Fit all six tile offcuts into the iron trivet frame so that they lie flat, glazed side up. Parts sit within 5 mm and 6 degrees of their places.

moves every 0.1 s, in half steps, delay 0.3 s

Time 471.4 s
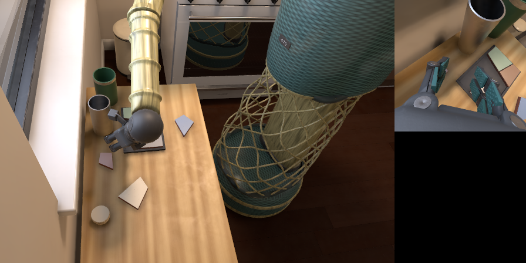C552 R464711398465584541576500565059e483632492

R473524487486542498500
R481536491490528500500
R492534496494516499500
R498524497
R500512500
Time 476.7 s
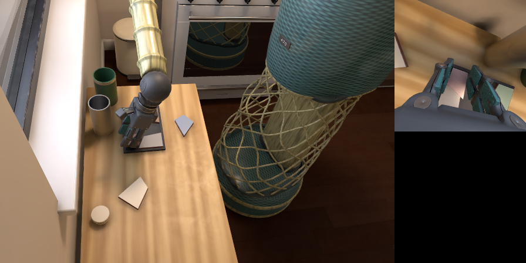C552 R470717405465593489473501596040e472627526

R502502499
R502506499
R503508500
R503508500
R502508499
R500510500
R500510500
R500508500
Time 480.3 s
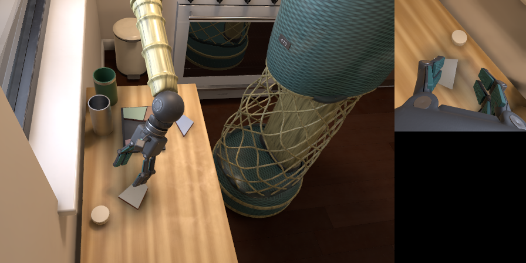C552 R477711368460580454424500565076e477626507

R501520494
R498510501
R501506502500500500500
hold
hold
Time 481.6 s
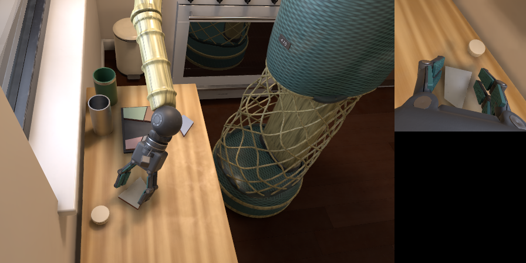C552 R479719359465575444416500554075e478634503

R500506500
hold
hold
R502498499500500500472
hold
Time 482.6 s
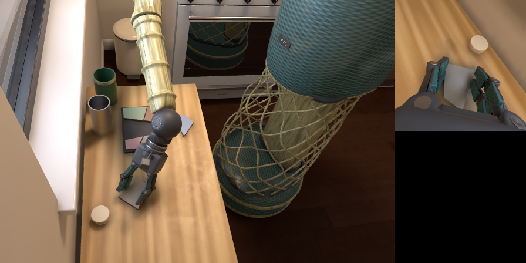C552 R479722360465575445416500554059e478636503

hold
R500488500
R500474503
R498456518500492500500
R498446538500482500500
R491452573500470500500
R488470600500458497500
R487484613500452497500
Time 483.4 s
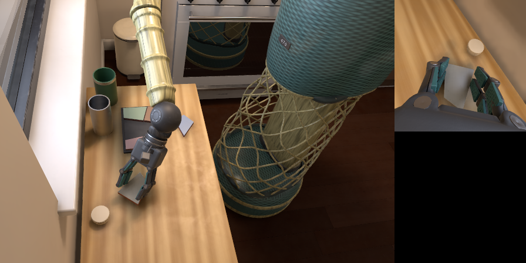C552 R479716362467575443414500550059e477632505

R489494611500452497500
R491498597502456499500
R491498580500462500500e501462573
R492500572500468500500e497498576
R495502575502468499500e492558602
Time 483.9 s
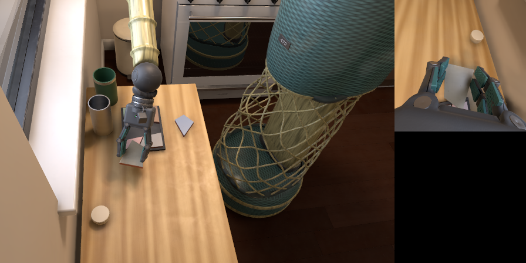C552 R476710389491575435401500514059e472620534

R493506583500464497500e493600613
R490508586500464497500e500594606
R492518572499470498500e505570575
R497526551500476500500
R500526527500486500500
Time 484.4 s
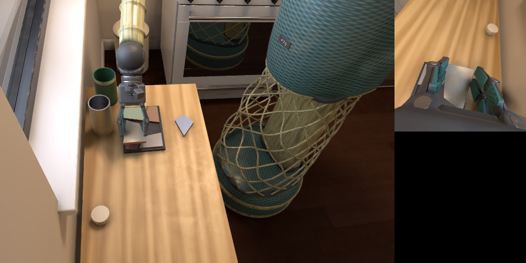C552 R473710410511575435401500483059e471626559

R499518508
R500512500
hold
hold
R501500502
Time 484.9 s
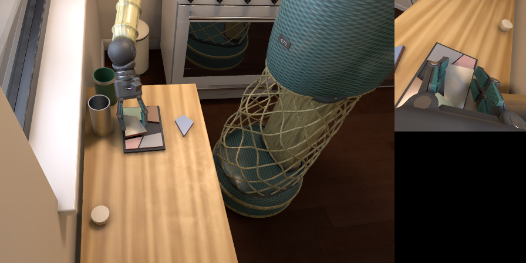C552 R472716419520575437405500469059e472638571

hold
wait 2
R502500499
R500502497
R499504498500502500500
R499508498
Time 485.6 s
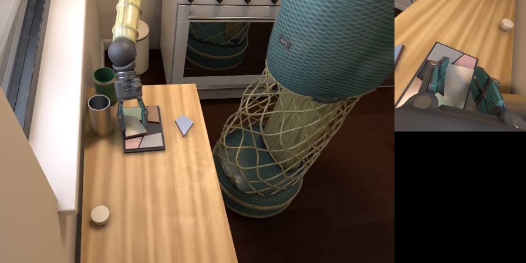C552 R472716419520575437405500469059e472638571

R500508500
R502510499
R500508500
R500508500
R500506500
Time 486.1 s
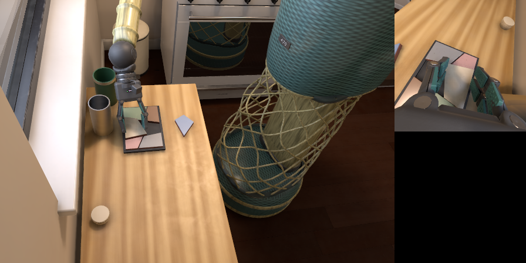C552 R472718419520575437405500470059e472639570

R497504500
R496502498
hold
hold
R500500500
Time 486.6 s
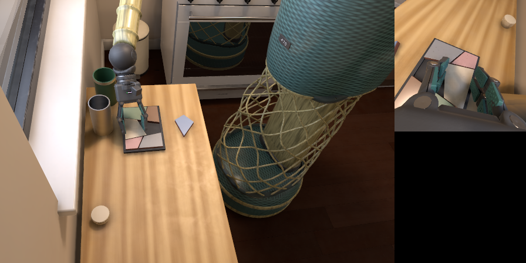C552 R472720419519575437405500470059e472640570

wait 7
R500500500500500500510
R500500500500500500508
hold
hold
R502496499
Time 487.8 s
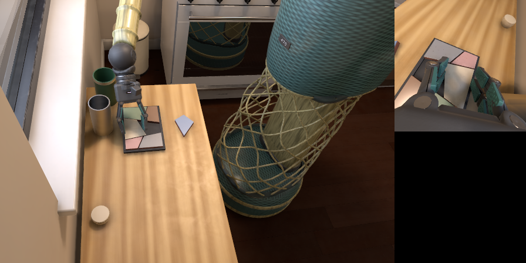C552 R472720419520575437405500470067e472640570

R500488497
R503476500
R521462505499494498500
R545454515496488498504
R579464525490482497500
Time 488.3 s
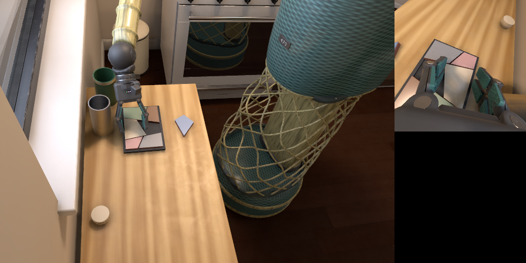C552 R472718419520575437405500470067e472640570

R603478530487476495506
R615494533487472492500
R616500535487472492500
R612506533489472491500
R600514530490474493500
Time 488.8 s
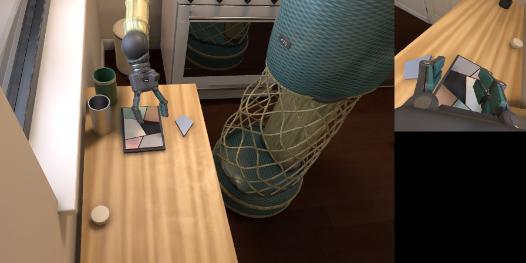C552 R490710425531570435410499456074e473639578

R574528521493480493500
R546536513494488495500
R522530507498494497500
R508518501
R502510499
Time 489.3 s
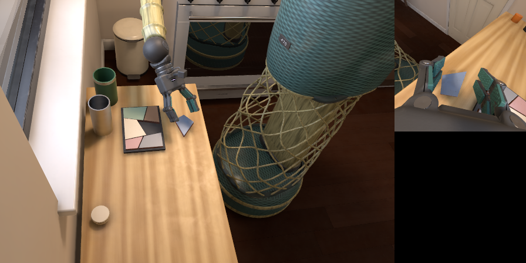C552 R515714432548562438421499438074e476650585

hold
hold
hold
hold
R502500499
hold
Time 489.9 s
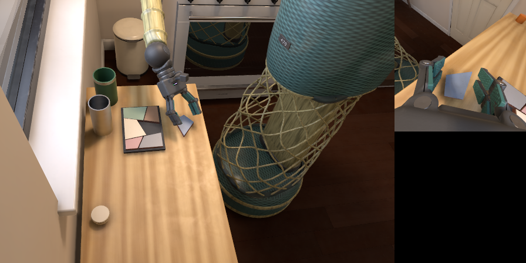C552 R516718433550561438422500437074e476654585

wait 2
R502506499
R500512497498500501500
R500516497
R502514499
R502510499
R502506499
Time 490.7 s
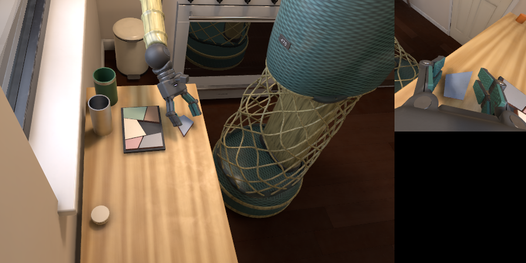C552 R516719432549561438422499437074e476655585

hold
R502500499500500500471
hold
hold
hold
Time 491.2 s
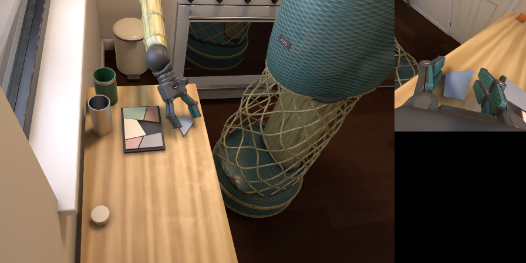C552 R516721432549561438422499437074e476656584

hold
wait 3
R500488500
R500474500500502500500
R496456498500510500500
R490448497500518500500
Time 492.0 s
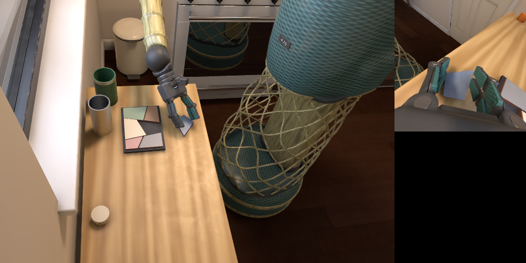C552 R516721432549561438422499437056e476656584

R484458494501528502500
R480476492501536502500
R480486492498538501500
R483492493498534501500e498442494
R487496495500530500500e500482500
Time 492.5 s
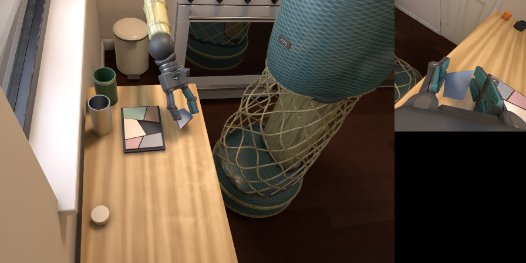C552 R514711431538561431413499451056e476646587

R487498495502528499500e505534514
R482500496500530500500
R479502495500538500500
R475496493498546501500e512592513
R474500491498552501500e510590500
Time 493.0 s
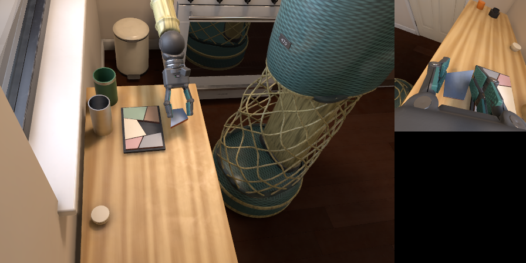C552 R510710430517561423402499478056e476638587

R469498490498556501500
R469500490498560501500
R470500489500560500500
R470498489501560502500
R471498491501560502500
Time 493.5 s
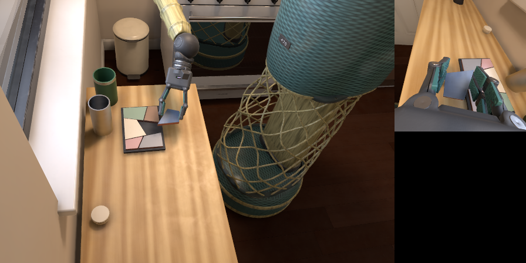C552 R502709428482561423403500522056e478659588

R471500491501560502500e494548413
R473502493501560502500
R474502491501560502500
R473502490501560502500
R473502490503558500500
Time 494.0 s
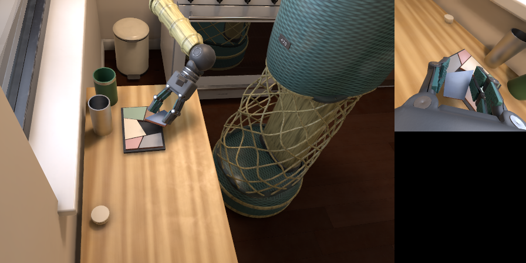C552 R494709426445561443429500570056e477673571

R477504492503554500500
R481512494503546500500
R487524495503534500500
R493528497503520500500
R497522500
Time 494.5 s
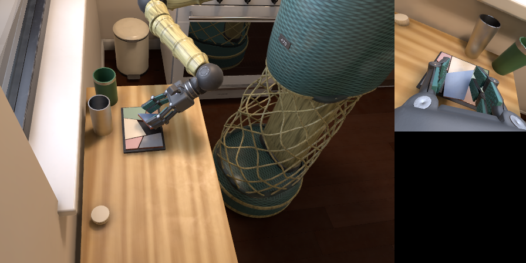C552 R486709423424561478473500596056e477681546

R500512500
R502506499
R502504499
hold
hold
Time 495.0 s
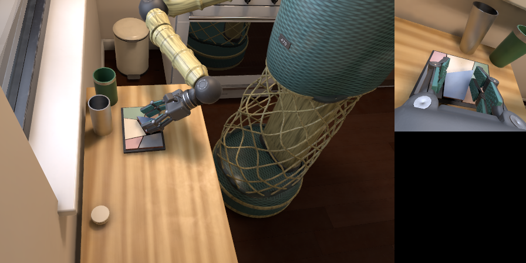C552 R485715423422561489485499599056e479685539

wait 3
R501504502
R501508502
R501510502500498500500e503512505
R500508500
R500508500
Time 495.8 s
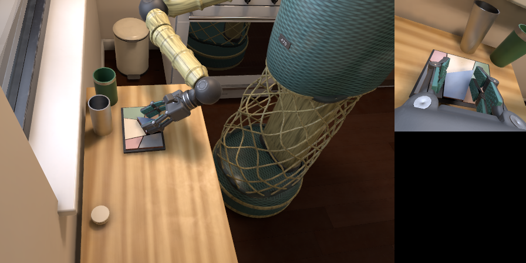C552 R485715423422561489485499599056e479686539

R502508499
R503508500
R500506500
R500500500
hold
